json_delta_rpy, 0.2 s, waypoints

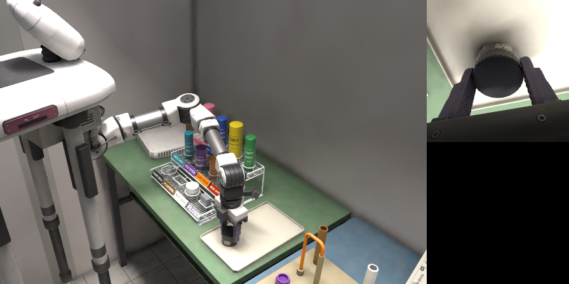R 401 -487 42, -1 -1 -100, -22 -98 1, 53. Base. Camera -381 -1081 958, 66 56 -51, 65 -76 1

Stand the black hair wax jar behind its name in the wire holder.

{"arm": {"position": {"x": 1.8, "y": 5.7, "z": 19.0}, "grip": 0.39}}
